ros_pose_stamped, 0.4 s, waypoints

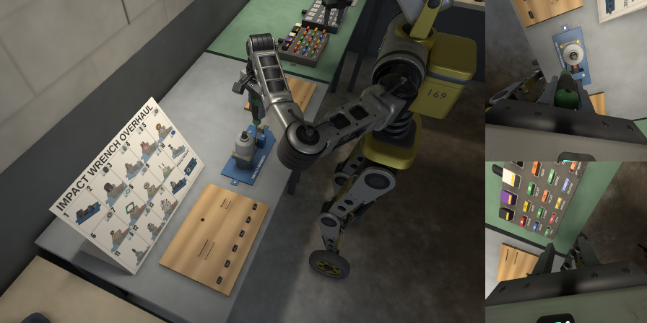R 329 -430 190, 0 0 -100, -77 -64 0, 46. L 383 265 250, 0 1 -100, 87 -49 0, 32. Base. Camera 126 927 911, 26 -56 -79, -91 -42 0
right_pose: {position: {x: 0.3288, y: -0.4302, z: 0.1902}, orientation: {x: 0.905, y: -0.425, z: 0.002, w: 0.001}}
right_gripper: {position: 0.0457}
left_pose: {position: {x: 0.3825, y: 0.2646, z: 0.2498}, orientation: {x: -0.862, y: -0.507, z: -0.005, w: 0.004}}
left_gripper: {position: 0.0316}
base: {forward: 0.0000, left: 0.0000, turn_left: 0.000}

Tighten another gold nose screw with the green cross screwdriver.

right_pose: {position: {x: 0.3289, y: -0.4302, z: 0.1901}, orientation: {x: 0.905, y: -0.425, z: 0.002, w: 0.001}}
left_pose: {position: {x: 0.3724, y: 0.2739, z: 0.2543}, orientation: {x: -0.579, y: -0.815, z: -0.003, w: 0.006}}
left_gripper: {position: 0.0000}
base: {forward: -0.0001, left: -0.0001, turn_left: 0.000}
